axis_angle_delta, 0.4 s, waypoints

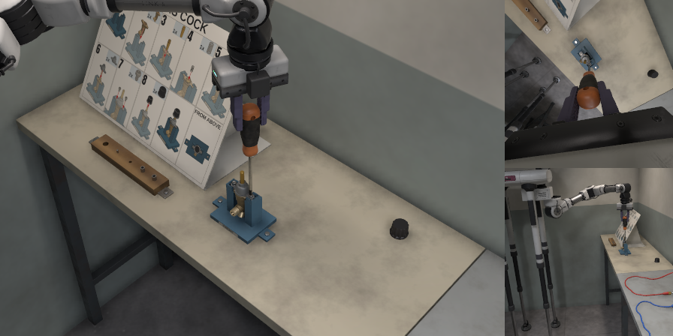R 761 -116 261, -1 1 -100, 90 -43 -1, 31. Base. Camera 106 -751 1025, 52 50 -69, 69 -72 -1

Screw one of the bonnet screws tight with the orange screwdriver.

position: 0.0 0.0 -0.4; rotation: -0.01 -0.01 1.00 5.4; gripper: 0.0
base: 0.0 0.0 0.0
